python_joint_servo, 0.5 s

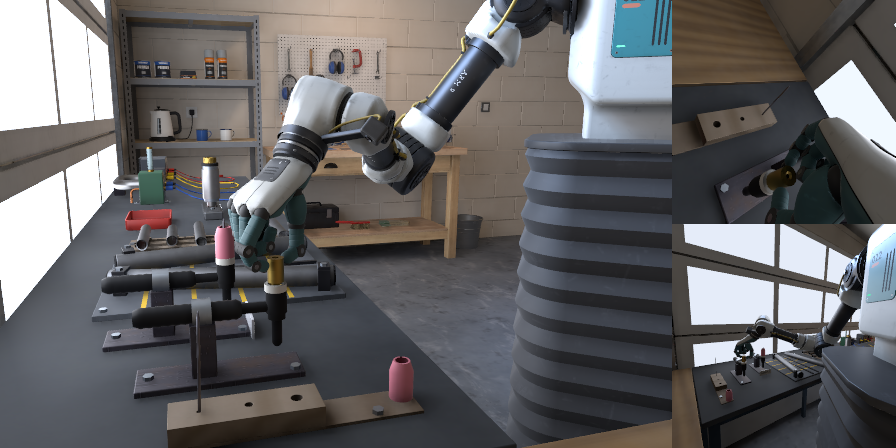R joints 6 35 106 21 -76 24, 470 -416 129, 0 -1 -100, 96 -26 0, 14, tips 17 27 106, 17 67 108, 6 43 73, -10 40 63, -21 39 57. Torso joints 447. Base. Camera 1029 -102 320, -90 -38 -20, -38 92 0
arm.servo_j([0.108, 0.608, 1.855, 0.370, -1.323, 0.421])
arm.gripper.move(0.014)
arm.move_thumb(0.017, 0.027, 0.106)
arm.move_index(0.017, 0.067, 0.108)
arm.move_middle(0.006, 0.043, 0.073)
arm.move_ring(-0.010, 0.040, 0.063)
arm.move_little(-0.021, 0.039, 0.057)
torso.move(0.447)
base.move(0.000, 0.000, 0.000)

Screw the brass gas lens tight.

arm.servo_j([0.241, 0.813, 1.624, 1.199, -1.320, -0.624])
arm.gripper.move(0.013)
arm.move_middle(0.006, 0.044, 0.074)
arm.move_ring(-0.010, 0.040, 0.066)
arm.move_little(-0.021, 0.040, 0.059)
